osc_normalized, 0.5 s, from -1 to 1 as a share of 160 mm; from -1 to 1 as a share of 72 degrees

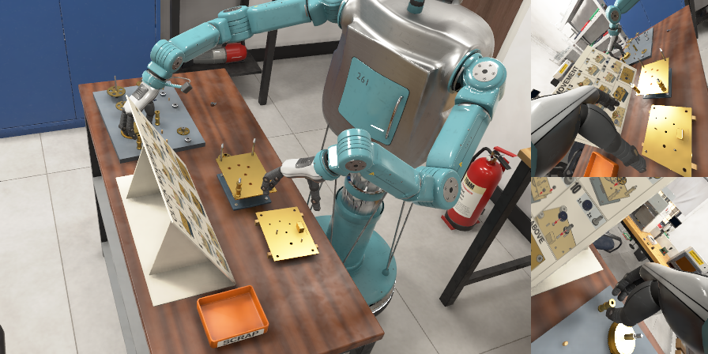R 642 -376 926, 0 0 -100, 100 0 0, 23, tips 15 28 124, 23 66 125, 7 66 126. L 559 122 1032, 0 0 -100, -42 91 0, 96, tips 15 12 123, 21 -106 124, 4 -106 125. Base. Camera 1267 646 1892, -55 -48 -68, -73 67 12

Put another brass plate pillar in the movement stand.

[0.000, 0.007, -0.103, 0.000, 0.000, 0.000, 0.52, 0.000, 0.000, 0.000, 0.000, 0.000, 0.000, 0.000, 0.000, 0.000, 0.000, 0.000, 0.000, 0.000, 0.000, 0.000, -1.00, 0.000, 0.000, 0.000, 0.000, 0.000, 0.000, 0.000, 0.000, 0.000, 0.000, 0.000, 0.000]
